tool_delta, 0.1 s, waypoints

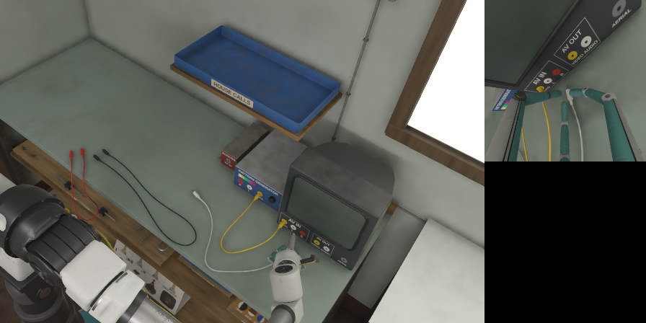R 253 1257 773, 19 63 75, -15 78 -61, 20, tips 0 -15 199, 15 8 199, -15 7 199. Base. Camera 1283, 6 74 67, 100 -8 0

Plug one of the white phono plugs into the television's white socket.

R495503487500505504501t500499500i500500500m500500500 B500500500
